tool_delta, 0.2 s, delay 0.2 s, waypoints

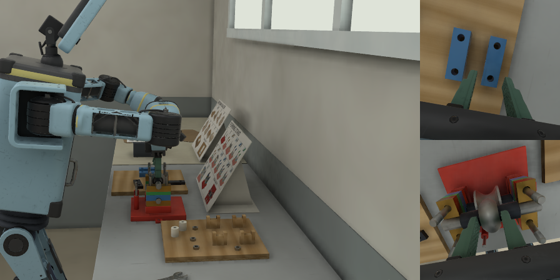R -172 505 1735, 1 100 -1, 14 -1 -99, 34. L -226 580 2171, -33 94 -4, -14 -1 99, 40. Base. Camera 648, 1 22 98, 100 -3 0

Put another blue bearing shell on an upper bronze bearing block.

R499500494500500501502 L500499499500500500500 B500500500
